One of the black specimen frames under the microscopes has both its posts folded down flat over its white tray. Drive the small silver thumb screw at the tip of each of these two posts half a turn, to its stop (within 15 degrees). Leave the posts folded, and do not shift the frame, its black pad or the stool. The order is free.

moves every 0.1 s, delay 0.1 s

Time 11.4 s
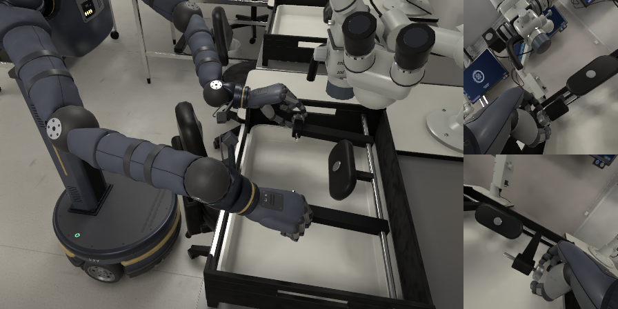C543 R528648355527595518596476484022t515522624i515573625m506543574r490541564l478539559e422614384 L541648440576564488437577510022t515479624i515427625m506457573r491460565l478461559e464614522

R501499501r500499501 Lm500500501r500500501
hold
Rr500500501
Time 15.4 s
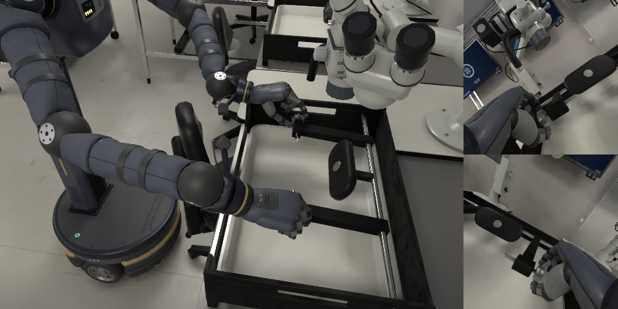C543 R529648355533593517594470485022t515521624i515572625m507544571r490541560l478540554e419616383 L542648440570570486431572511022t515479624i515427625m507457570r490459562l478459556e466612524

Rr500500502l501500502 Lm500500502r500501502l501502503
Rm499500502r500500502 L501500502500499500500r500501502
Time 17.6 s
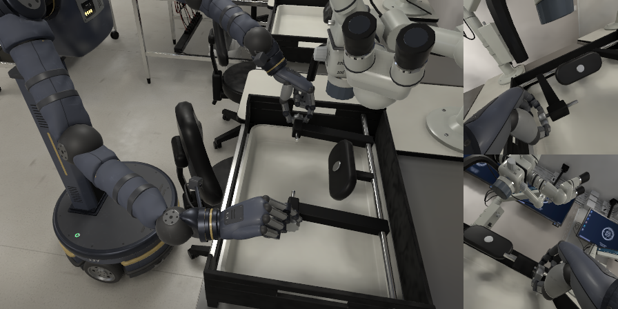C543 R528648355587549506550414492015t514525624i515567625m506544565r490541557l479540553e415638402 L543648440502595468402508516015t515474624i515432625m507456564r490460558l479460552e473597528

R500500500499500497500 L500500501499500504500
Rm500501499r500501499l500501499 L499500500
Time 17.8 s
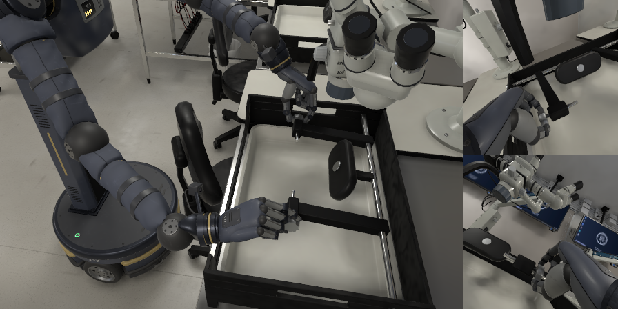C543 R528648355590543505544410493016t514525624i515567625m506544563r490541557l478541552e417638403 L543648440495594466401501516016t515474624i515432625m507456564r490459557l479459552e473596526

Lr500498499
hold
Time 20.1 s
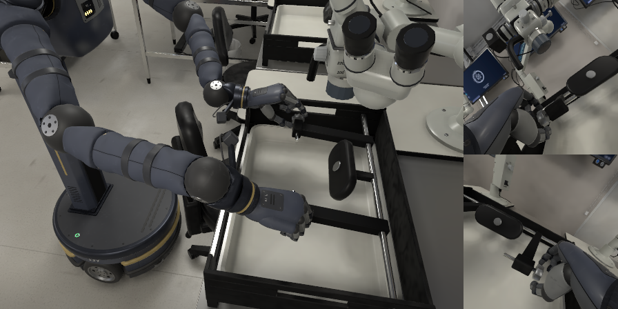C543 R528648355526595519596476484023t515521624i515573625m506543573r490541564l478540558e421612382 L541648440576564488437577510022t515479624i515427625m506457572r490460564l479461556e465613522

L500500500r500500502
Rr500500501 Ll500500502
Rt500504500i500495500 Lt500496500i500504500m500499501
L500500500500500501500
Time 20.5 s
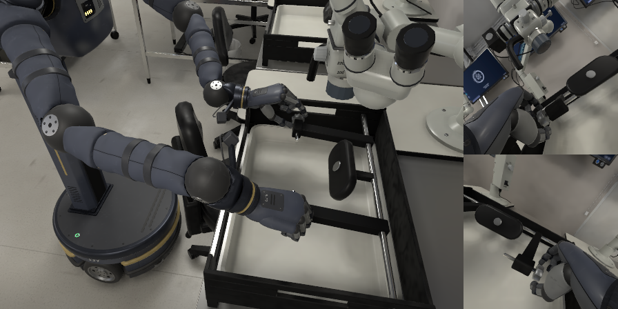C543 R528648355527595519596476484023t515521624i515573625m506544574r490541566l478540559e421612382 L542648440576564488437577510022t515479624i515427625m506457573r490460566l479461558e465613522

Rt500504500i500495500 Lt500496500i500505500
R500500500499500499500t501500500i500498499 Lt500496500i500499500
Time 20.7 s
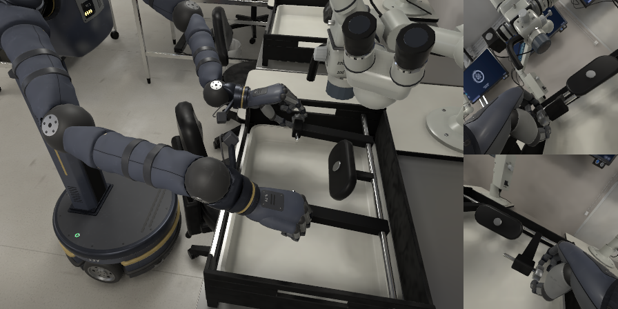C543 R528648355527595519596476484019t515523624i515570626m506544574r490540566l478540559e421612382 L542648440575564488436576510019t515476624i515429625m506457574r490460566l478461559e465613522

R499500500499500496500t501508499i501491498m500500498r500500499l501500499 L500499501500501503500i500499500
R498500500498500492500t501516496i502483495m500500497r500500497l501500497 L501499501499502508500t500497499i501506499
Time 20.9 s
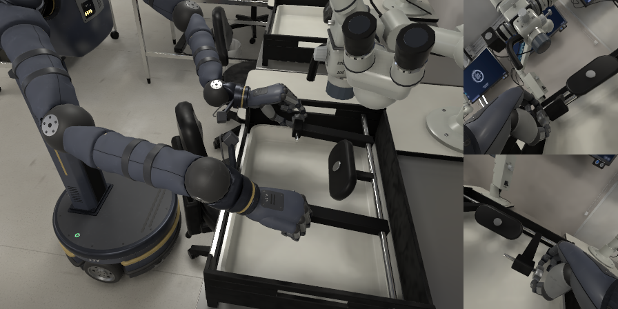C543 R529648355527594518596475484019t515523624i515569626m506544574r490540566l478540559e421612382 L542648440575565488436576510017t515475624i515429626m506456574r490460566l478461559e465613522

R497501501497500487500t501521494i503479494m500500497 L503498502498504514500t501489497i502515497m500500497r500500497l501499498
R497501502496500481500m500500497r500500497 L503497502498505520500t502481494i503522494
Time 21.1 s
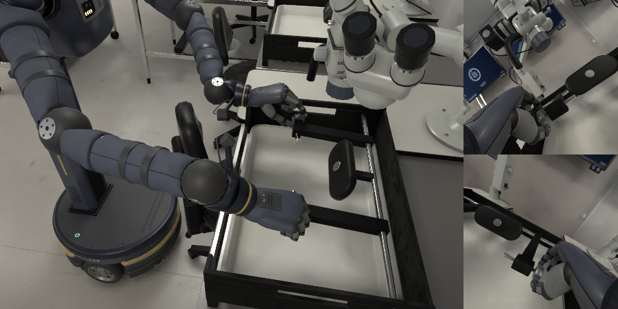C543 R529648355532593517594470485017t515524624i515568625m507544573r490540565l479540558e419614382 L542648440572569486432573511017t515474624i515429625m506456574r490460566l478461559e466613524

R496501502496500478500t501521494i503479493m500500497r500500497l500500498 L504497502497506524500t502480494i503522494m500500497r500500497l501499497
R496502502496500476500i503479494m500500497l500500498 L504497501496505525500t501480494m500500497r500500497e511484511
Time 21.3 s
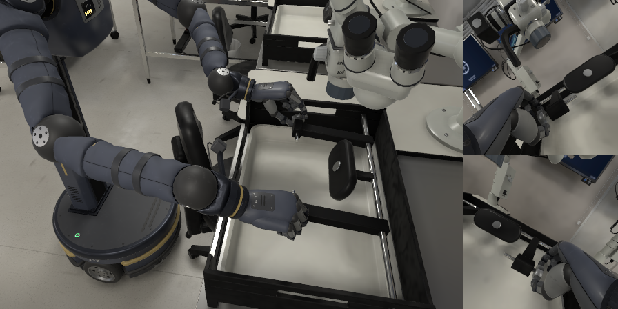C543 R528648355544589514590458486016t515525624i515568625m507544571r490540563l479540557e414619382 L542648440561578483423563512015t516473624i516431625m506456572r490460564l479461557e468611527

R497502502495500476500m500500497r500500497l500501498 L504497501495505525500m500500497r500500497l500500498e512478507
R497502501495501477500 L504498501495504525500m500500497r500500497l500500498e510475503
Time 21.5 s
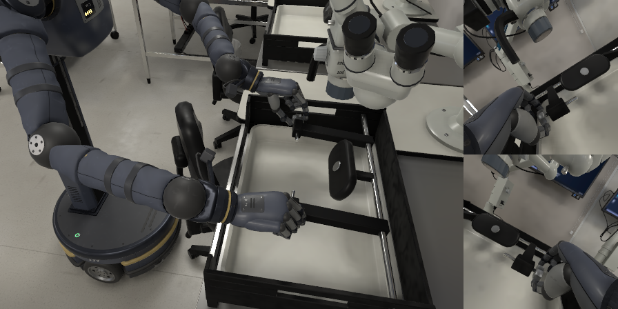C543 R528648355559580512581443487016t515525624i515568625m507544569r490540561l479540555e410626385 L542648440545587478414548514015t516473624i516431625m506456570r490460563l479460556e470608530

R497503501496501477500t502521494m500500497r500501497l500501498 L504499502495503525500m500500497r500500497l500500498e507478499
R497504501495501476500 L504499501495502526500e502483492
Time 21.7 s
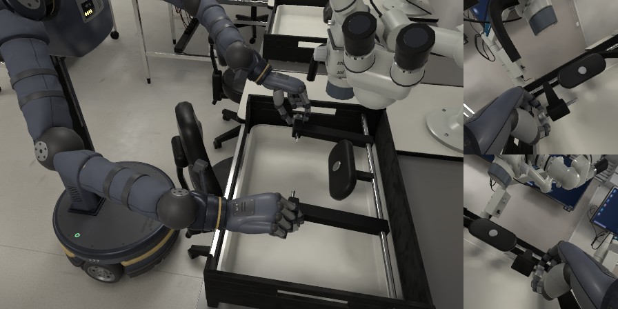C543 R528648355571569509570429489016t515525624i515567625m507544567r490540560l479540554e409632390 L542648440528592474407533515015t516474624i516431625m506456568r490460561l479460555e473603530

R497504501495501479500m500500497r500501498l500501498 L504499501495502523500m500500497r500499497l500499498e500485490
R498503501496501485500 L502499501496501516500e500488491
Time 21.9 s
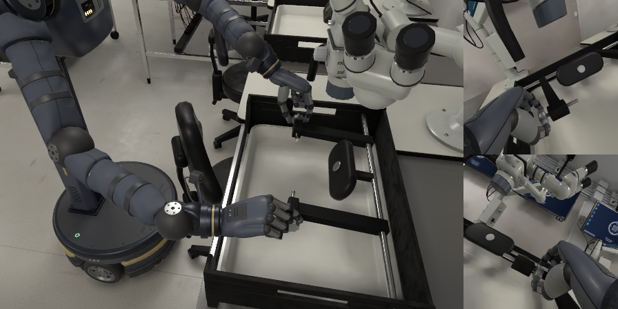C543 R528648355582556507557418490016t515525624i515568625m507544566r490541558l478541553e412637398 L543648440510595470402515515015t516474624i516431625m506456567r491460559l479460554e473599529

R500501501498500491500 L501500500498500509500m500500497l500499498
R500500500499500496500t502518495i504477492m500501499r499501499l500500499 L500500500499500504500t502479494m500499498r499499499
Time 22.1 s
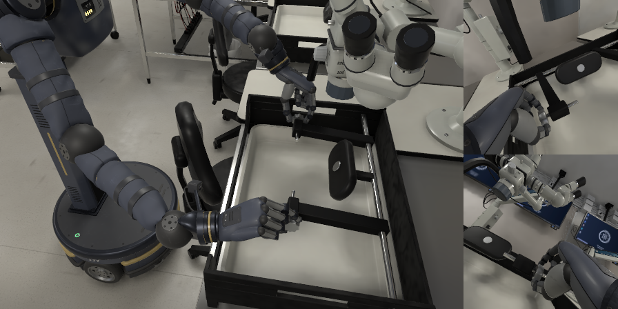C543 R527649355589546505546412492015t515526624i514569626m507544564r490541557l478542552e415639402 L543648440498594467401504516015t515474624i516432625m506456565r491459558l479459552e473596527

hold
hold
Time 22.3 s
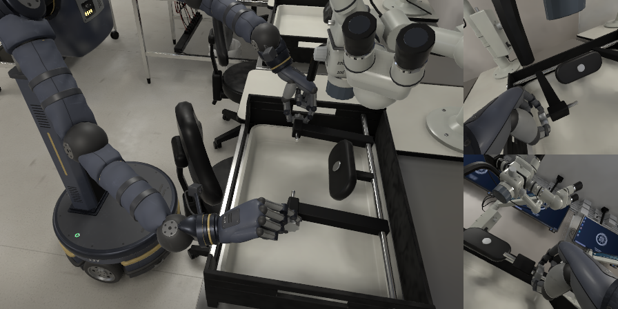C543 R527649355590543505543410493015t515526624i515569626m507544564r490542557l478542552e416638403 L543648440495594466401501516016t515474624i516432625m506456563r490459557l478459551e473596526

Li502519494r500499499l500499500
hold
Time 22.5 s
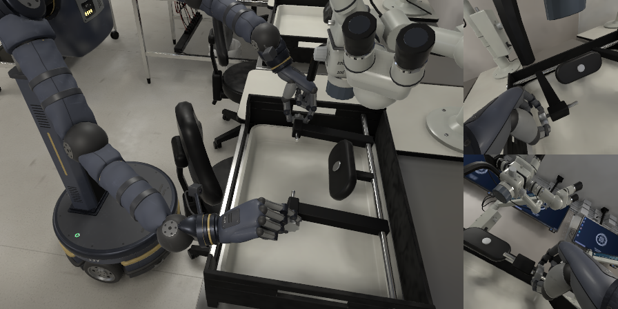C543 R528649355590543504544410493016t515526624i515568626m507545563r490542556l478542551e416638403 L543648440496594466401501516016t515474624i516432625m506455563r490458557l478459551e473596526

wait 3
Rt500510498i502489497 L498500501t501489498i501510498
R500499501500500501500t500499500i500499500 Lt500501500i500501500
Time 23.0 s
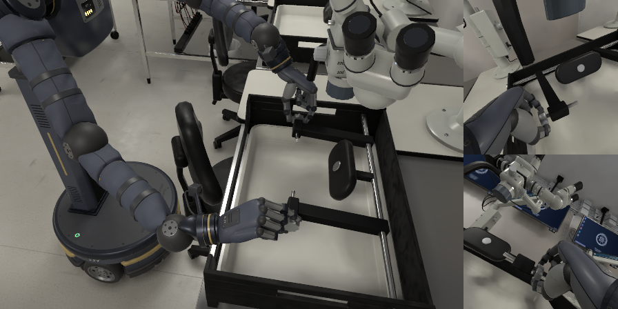C543 R528649355590544504544410493016t516526624i515568626m507545563r490542556l478542551e416638403 L543648440496594466401501516016t515474624i515432625m506455563r490458556l478458551e473596526

R500499501501500503500t500498500i500501500 L499499501500500500500t500502500i500499500
R500498500501500504500t500497500i500502500 L499498501t500503500i500498500
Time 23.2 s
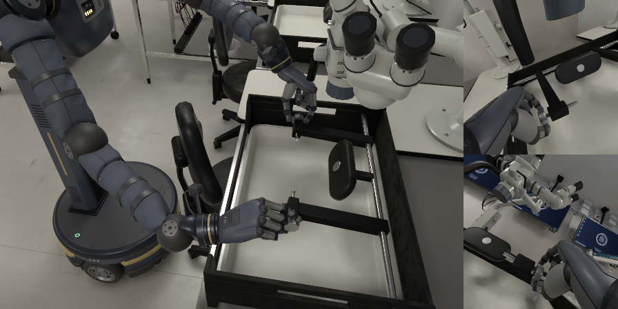C543 R528649355590544504544411493017t515525624i515569626m507545563r490542556l478542551e416638403 L543648440496594466401501516017t515475625i515431625m506455563r490458556l478458551e473596526

R497496499501500507500t500497500i500503500 L499495502t500504500i500498500
R493494499501499508500t500492500i500508500m500499503r500500502l500499501 L500491504t500508500i500493500m500501503r500501502l500501501
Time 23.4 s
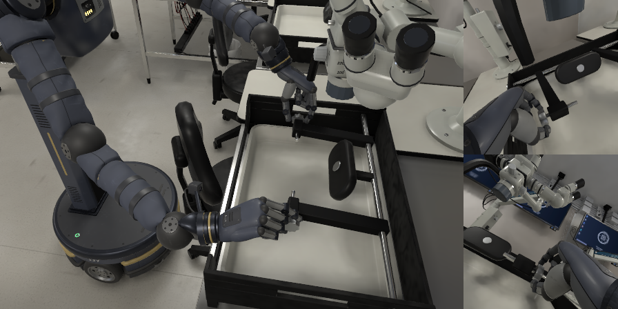C543 R528648355588547505547412492020t515523624i515570626m507545563r490542556l478542551e415638402 L543647440496594466401501516019t515476624i515429626m506455563r490458556l478458551e473596527

R487489499501499508500t500488501i500512500m500500506r500499504l500499503 L501485506t500513500i500486500m500500506r500503503l501502505
R483486499502500507500m500500506 L500481507i500490500m500500506r500501506l500501503e507487511
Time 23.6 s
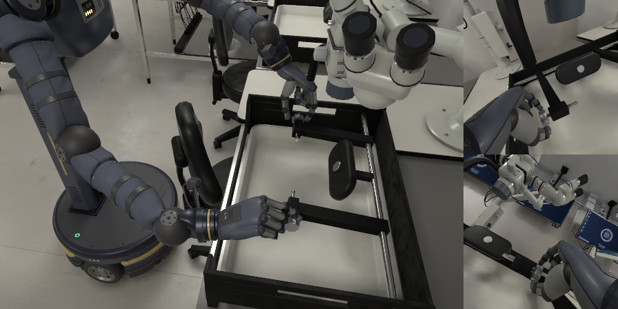C543 R526648354585552506553415492024t515520624i515573626m507544564r490542557l478541551e411639400 L543646441496594466401501516024t515479624i515426626m506456564r490458556l478458551e474595528

R482486500501500504500t500494500m500500506r500499506l501498506 L498479508m500500506r500501504l501501505e508482516
R480487502m499499505l501500503 L493479510m500501505r500500503l500501504e509485520
